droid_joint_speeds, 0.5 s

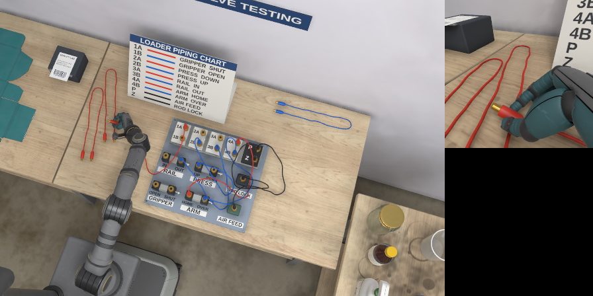R joints 8 56 16 69 63 36 -41, 653 176 8, -11 73 -68, 99 14 0, 2, tips 13 29 104, 14 51 105, 6 36 56. Torso joints 495. Base. Camera 109 -419 1957, 28 7 -96, 30 -95 2

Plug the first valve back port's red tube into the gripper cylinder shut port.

[-0.25, -0.18, -0.16, 0.05, -0.22, -0.09, 0.25, 1.00, 0.000, 0.000, 0.000, 0.000, 0.000, 0.000, 0.000, 0.002, -0.005, 0.000, 0.000, 0.000, 0.000]
